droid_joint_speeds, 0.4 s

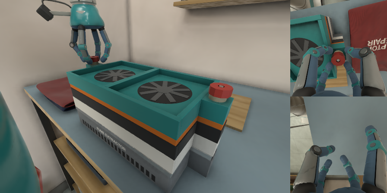R joints 87 44 -59 110 98 -101 121, 397 -115 229, 0 0 -100, 80 -61 0, 20, tips 0 -20 123, 75 0 122, 0 14 124, -32 0 123. L joints 20 118 -27 127 -71 68 161, 299 456 169, 0 -1 -100, -69 73 -1, 39, tips 0 27 123, 26 0 123, 0 -26 123, -26 0 123. Torso joints 422. Base. Head 47 27. Camera 139 67 244, 61 65 -45, 73 -68 0

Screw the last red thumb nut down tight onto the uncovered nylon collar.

[0.00, 0.00, 0.00, 0.00, 0.00, 0.00, 0.00, 0.84, 0.000, 0.000, 0.000, 0.000, 0.000, 0.000, 0.000, 0.000, 0.000, 0.000, 0.000, 0.000, 0.00, 0.00, 0.01, 0.00, 0.00, 0.01, 0.02, 0.77, 0.000, -0.013, 0.001, -0.011, 0.000, -0.002, 0.000, 0.013, 0.000, 0.016, 0.000, 0.000, 0.000, 0.000, 0.000, 0.000, 0.00, 0.00]
